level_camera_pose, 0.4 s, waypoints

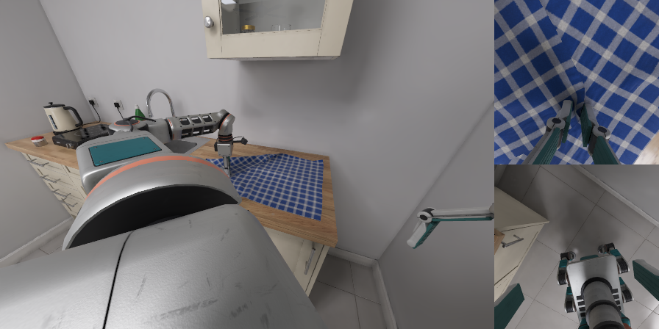R 316 260 101, 0 100 0, 41 0 -91, 144. L -98 463 694, 0 100 0, -3 0 -100, 15. Camera 1393, 0 51 86, 100 0 0
R579565275500600500541500409144 L475616423500600500497500400015

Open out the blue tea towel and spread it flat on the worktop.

L476616425500600500497500400008
